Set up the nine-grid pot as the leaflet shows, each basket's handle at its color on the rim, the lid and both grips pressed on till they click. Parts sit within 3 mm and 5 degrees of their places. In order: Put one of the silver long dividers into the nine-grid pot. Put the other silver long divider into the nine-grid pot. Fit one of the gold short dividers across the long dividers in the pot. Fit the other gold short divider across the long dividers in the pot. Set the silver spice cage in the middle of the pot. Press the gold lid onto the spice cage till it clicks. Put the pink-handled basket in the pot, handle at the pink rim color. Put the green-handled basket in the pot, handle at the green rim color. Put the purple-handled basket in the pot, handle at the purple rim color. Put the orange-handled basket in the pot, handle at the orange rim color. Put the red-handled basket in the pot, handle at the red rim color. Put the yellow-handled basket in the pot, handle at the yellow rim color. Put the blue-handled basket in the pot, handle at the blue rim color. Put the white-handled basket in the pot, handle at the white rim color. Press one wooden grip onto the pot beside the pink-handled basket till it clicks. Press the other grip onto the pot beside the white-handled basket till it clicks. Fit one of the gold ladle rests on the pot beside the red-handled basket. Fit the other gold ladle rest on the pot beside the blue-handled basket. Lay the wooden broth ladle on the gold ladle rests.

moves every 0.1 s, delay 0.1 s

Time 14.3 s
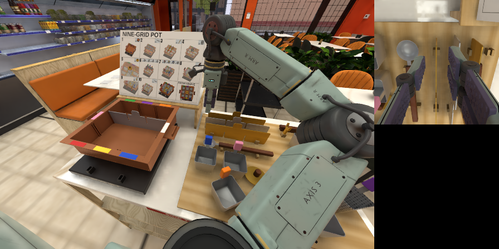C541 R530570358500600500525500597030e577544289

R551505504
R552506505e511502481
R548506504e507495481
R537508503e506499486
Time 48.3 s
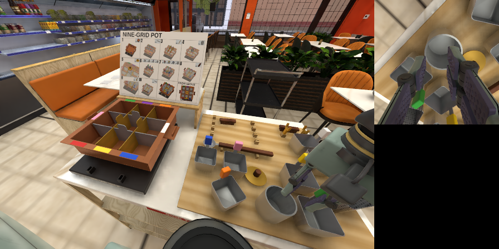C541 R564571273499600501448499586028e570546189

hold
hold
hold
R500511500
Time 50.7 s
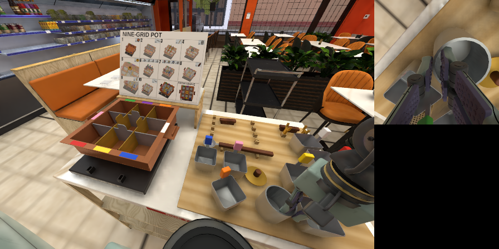C541 R566587272500600500449500586011e567548185

R494467511501500500500e510489517
R489460519501500501500e521491529
R484459525501500502500e526492538
R479462528502499502500e529495546
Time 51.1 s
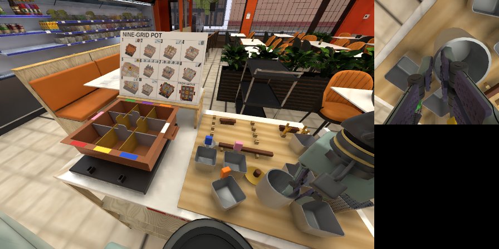C541 R561570280499600501449498586011e575543196

R475466530502499502500e529497552
R472469531502499502500e527497558
R470474533e523497562
R468479535502500501500e515494564
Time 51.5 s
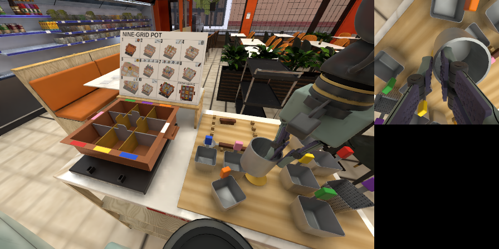C541 R549557293497600504448495585011e586541221

R466485537e506490560
R464489538e496482551
R463493537e491480547
R462496535500500500500e487479544
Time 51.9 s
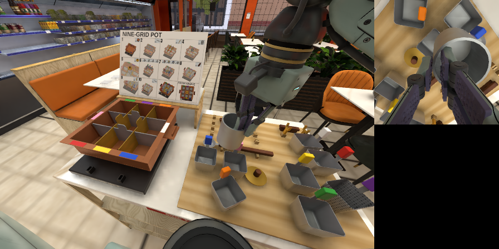C541 R534551309497600504448495585011e585534245

R460498534e483479542
R459499531500500499500e482486547
R455498529500500499500e480489550
R453498526499500500500e477493551
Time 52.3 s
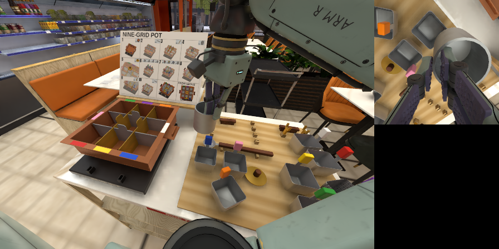C541 R515550323498600503448497585011e577527266

R453498522499500500500e476499552
R452498519e473502553
R450498516500501500500e470502550
R449498514500501500500e466502546
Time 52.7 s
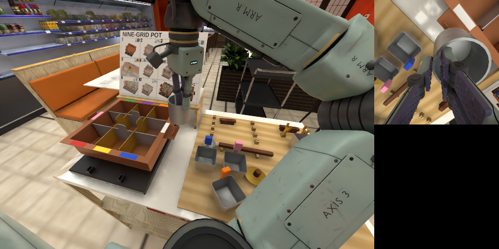C541 R494549332499600501448499586011e564527289

R450498512e463503541
R449499510500500500500e460503537
R448500509e457502533
R449501508500500500500e457502529
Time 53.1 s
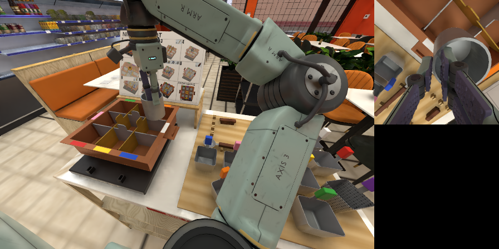C541 R471549336500600500449500586011e546527306

R449503507e456503525
R453505506e459503519
R465508505500500500500
R478511503
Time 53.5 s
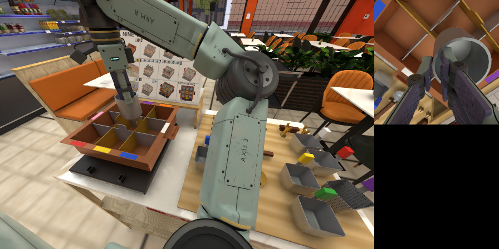C541 R451551339501600499449501586011e528528314

R491508502
R498503501
hold
hold
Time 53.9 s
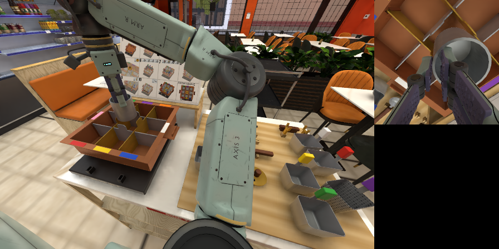C541 R448553339500600500449501586011e527529315

R500508500
R500518500
R501528501
R501534500500501501500
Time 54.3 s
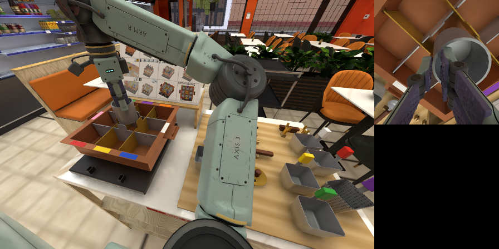C541 R448560339501600500449501586011e529532317

R500536500
R500534500
R500525500
R500517500
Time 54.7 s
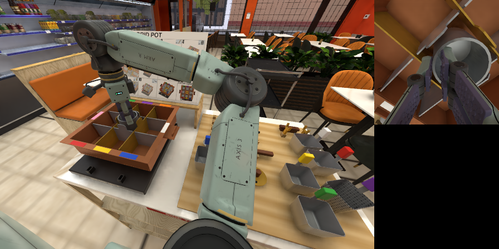C541 R448574339500600500450500586011e533538319

R500511500
R500507500500500500510
R500503500500500500508
hold
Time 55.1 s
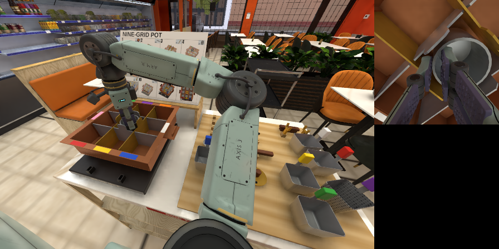C541 R448578339500600500450500586017e534539320

hold
R500500500
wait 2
R500490500
R502479499500500500522
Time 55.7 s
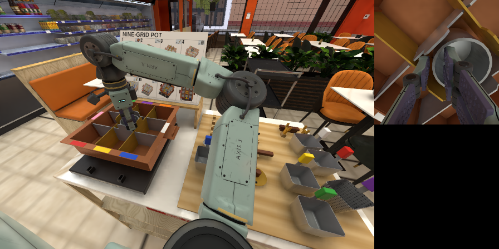C541 R448576339500600500450500586019e533538320

R511471493500502500500
R523470488500504500500
R538479484500505500500
R547492483500505500500
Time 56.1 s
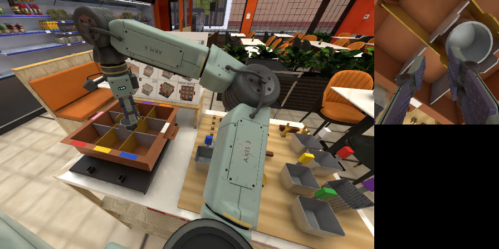C541 R458565335499600500454500589038e541534314

R551499484499505500500
R552501485499504499500
R553502484499504499500
R553502484500504499500
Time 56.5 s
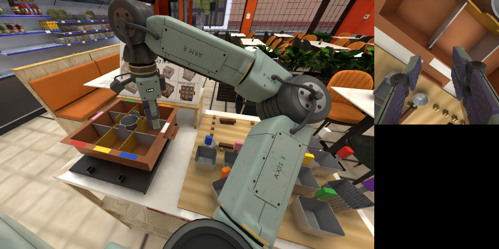C541 R480565328499600500460500592041e561538304

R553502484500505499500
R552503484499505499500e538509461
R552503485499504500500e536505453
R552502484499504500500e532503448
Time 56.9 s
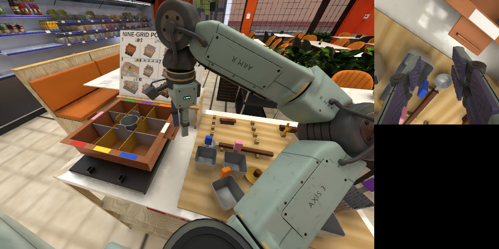C541 R503566321499600501467499594041e578543286

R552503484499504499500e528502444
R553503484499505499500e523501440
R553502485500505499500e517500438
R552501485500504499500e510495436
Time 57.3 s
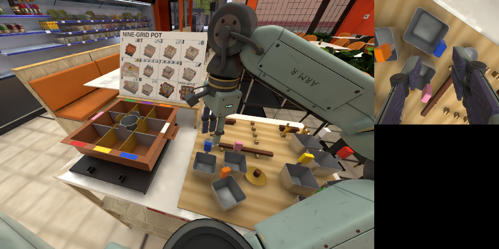C541 R526567314499600500473499596041e589544260

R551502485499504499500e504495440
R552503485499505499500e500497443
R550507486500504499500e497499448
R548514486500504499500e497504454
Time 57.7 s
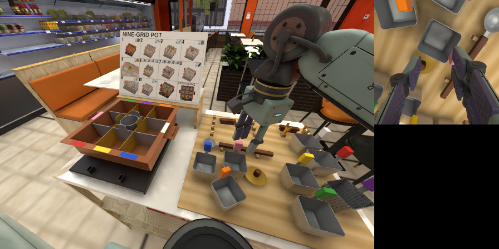C541 R549569307500600500479500598041e590543235

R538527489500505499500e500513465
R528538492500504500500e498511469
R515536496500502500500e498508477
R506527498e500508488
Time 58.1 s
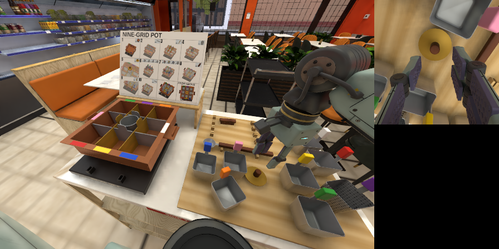C541 R562583303499600500485500599041e589548221

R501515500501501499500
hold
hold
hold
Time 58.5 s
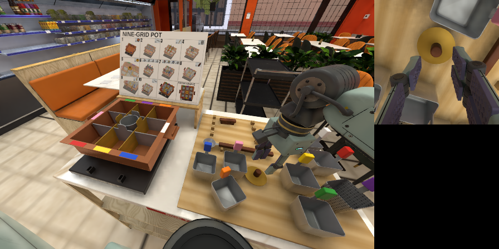C541 R562586303500600501486500599041e589549220

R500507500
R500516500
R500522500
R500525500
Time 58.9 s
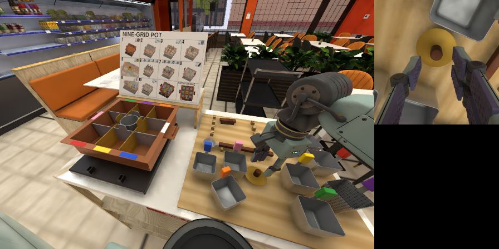C541 R562592303500600500485500599041e590552220

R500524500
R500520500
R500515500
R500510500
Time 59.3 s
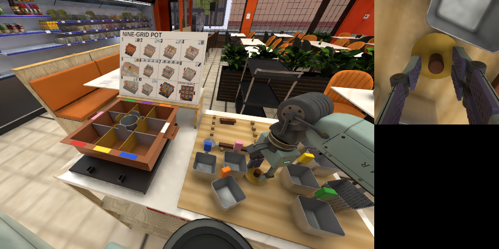C541 R562601303500600500485500599041e591557219

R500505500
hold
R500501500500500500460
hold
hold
